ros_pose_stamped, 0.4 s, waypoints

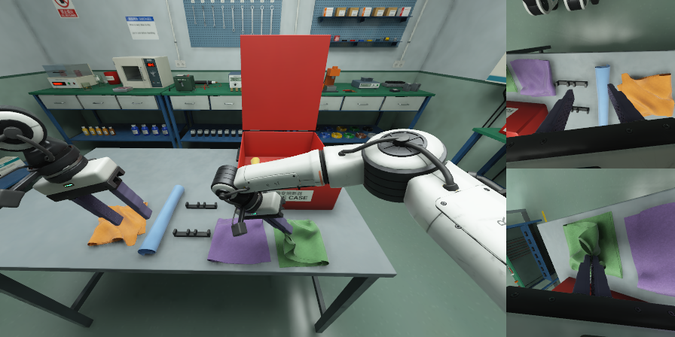R 463 -102 866, 6 -62 -78, 37 74 -56, 4. L 432 310 966, 13 -20 -97, -8 97 -21, 70. Base. Head 0 36. Camera 158 0 1317, 81 0 -59, 0 -100 0
right_pose: {position: {x: 0.4632, y: -0.1024, z: 0.8664}, orientation: {x: 0.169, y: 0.928, z: -0.318, w: 0.092}}
right_gripper: {position: 0.0037}
left_pose: {position: {x: 0.4325, y: 0.3098, z: 0.9658}, orientation: {x: -0.048, y: 0.991, z: -0.105, w: 0.061}}
left_gripper: {position: 0.0700}
base: {forward: 0.0000, left: 0.0000, turn_left: 0.000}
head: {pan: 0.001, tilt: 0.630}

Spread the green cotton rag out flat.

right_pose: {position: {x: 0.4612, y: -0.0904, z: 0.8584}, orientation: {x: 0.101, y: 0.903, z: -0.403, w: 0.106}}
right_gripper: {position: 0.0019}
left_pose: {position: {x: 0.4331, y: 0.3100, z: 0.9655}, orientation: {x: -0.048, y: 0.991, z: -0.106, w: 0.061}}
base: {forward: 0.0005, left: 0.0000, turn_left: 0.000}
head: {pan: 0.001, tilt: 0.632}
